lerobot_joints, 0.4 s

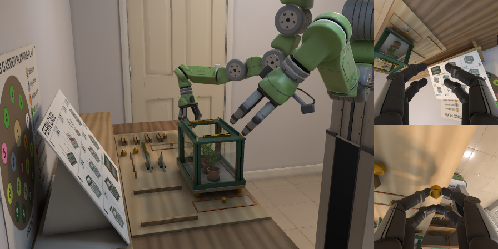R joints 50 19 45 25 138 135 -115, 399 -519 69, -9 32 -94, -96 -27 0, 17, tips 18 -16 146, 18 17 145, -18 5 142, -18 -5 142. L joints 41 -21 96 47 96 -140 -98, 498 350 325, 49 -41 -77, 64 77 0, 34, tips 18 25 146, 18 -25 147, -18 -25 147, -18 25 147. Torso joints 845. Base. Camera 821 1112 550, -23 -94 -27, -97 24 -1
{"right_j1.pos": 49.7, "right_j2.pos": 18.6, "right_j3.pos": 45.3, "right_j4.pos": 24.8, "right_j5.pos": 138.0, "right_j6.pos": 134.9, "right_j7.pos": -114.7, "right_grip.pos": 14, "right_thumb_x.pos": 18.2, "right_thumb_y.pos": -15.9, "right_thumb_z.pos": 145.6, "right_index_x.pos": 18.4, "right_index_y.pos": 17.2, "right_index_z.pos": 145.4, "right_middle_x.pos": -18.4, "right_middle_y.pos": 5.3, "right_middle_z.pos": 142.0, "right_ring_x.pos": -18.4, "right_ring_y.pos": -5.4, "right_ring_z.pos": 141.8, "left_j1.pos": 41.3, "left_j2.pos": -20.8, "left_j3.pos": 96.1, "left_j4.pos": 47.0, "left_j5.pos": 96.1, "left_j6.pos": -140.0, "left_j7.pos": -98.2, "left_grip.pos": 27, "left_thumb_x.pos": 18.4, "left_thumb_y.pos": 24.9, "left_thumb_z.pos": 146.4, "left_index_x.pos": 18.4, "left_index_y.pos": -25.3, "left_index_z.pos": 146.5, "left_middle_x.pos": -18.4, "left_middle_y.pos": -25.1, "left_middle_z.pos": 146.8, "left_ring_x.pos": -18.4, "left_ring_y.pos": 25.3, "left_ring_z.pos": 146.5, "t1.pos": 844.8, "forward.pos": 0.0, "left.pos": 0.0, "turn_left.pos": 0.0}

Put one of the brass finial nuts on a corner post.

{"right_j1.pos": 39.8, "right_j2.pos": 3.1, "right_j3.pos": 63.9, "right_j4.pos": 28.9, "right_j5.pos": 131.9, "right_j6.pos": 147.3, "right_j7.pos": -114.6, "right_grip.pos": 1, "right_thumb_x.pos": 18.1, "right_thumb_y.pos": 12.8, "right_thumb_z.pos": 129.4, "right_index_x.pos": 18.4, "right_index_y.pos": -23.0, "right_index_z.pos": 120.4, "right_middle_x.pos": -18.4, "right_middle_y.pos": -23.9, "right_middle_z.pos": 121.9, "right_ring_x.pos": -18.4, "right_ring_y.pos": 22.9, "right_ring_z.pos": 122.6, "left_j1.pos": 41.3, "left_j2.pos": -20.8, "left_j3.pos": 96.1, "left_j4.pos": 47.0, "left_j5.pos": 96.1, "left_j6.pos": -140.0, "left_j7.pos": -98.3, "left_grip.pos": 27, "left_thumb_x.pos": 18.4, "left_thumb_y.pos": 25.1, "left_thumb_z.pos": 146.4, "left_index_x.pos": 18.4, "left_index_y.pos": -25.6, "left_index_z.pos": 146.1, "left_middle_x.pos": -18.4, "left_middle_y.pos": -25.6, "left_middle_z.pos": 146.1, "left_ring_x.pos": -18.4, "left_ring_y.pos": 25.2, "left_ring_z.pos": 146.2, "t1.pos": 844.9, "forward.pos": -0.1, "left.pos": 0.0, "turn_left.pos": 0.0}
